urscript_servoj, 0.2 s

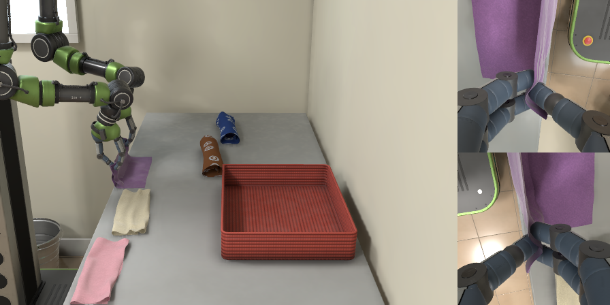R joints -22 -14 96 12 -111 25, 311 -112 873, 17 0 -99, 99 -2 17, 0, tips 0 -4 146, 12 5 148, -12 6 147. L joints -25 -13 96 12 -111 25, 313 100 873, 17 -1 -99, -99 2 -17, 0, tips 0 4 145, 12 -5 148, -12 -6 147. Torso joints 815. Base. Camera 671 -1801 1587, 0 93 -37, 100 0 0
servoj([-0.3881, -0.2357, 1.6841, 0.2162, -1.9335, 0.4335]) # right
rq_move(255) # right
set_thumb([0.000, -0.004, 0.146]) # right
set_index([0.012, 0.005, 0.148]) # right
set_middle([-0.012, 0.006, 0.147]) # right
servoj([-0.4280, -0.2204, 1.6715, 0.2177, -1.9340, 0.4314]) # left
rq_move(255) # left
set_thumb([0.000, 0.004, 0.145]) # left
set_index([0.012, -0.005, 0.148]) # left
set_middle([-0.012, -0.006, 0.147]) # left
set_torso([0.815])
set_base([0.000, 0.000, 0.0000])

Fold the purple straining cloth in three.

servoj([-0.3567, -0.1830, 1.6466, 0.2150, -1.9842, 0.4096]) # right
set_thumb([0.000, 0.024, 0.127]) # right
set_index([0.012, -0.019, 0.134]) # right
set_middle([-0.012, -0.017, 0.134]) # right
servoj([-0.4041, -0.1667, 1.6322, 0.2140, -1.9855, 0.4166]) # left
set_thumb([0.000, -0.024, 0.127]) # left
set_index([0.012, 0.019, 0.134]) # left
set_middle([-0.012, 0.017, 0.134]) # left
set_base([0.000, 0.000, 0.0001])
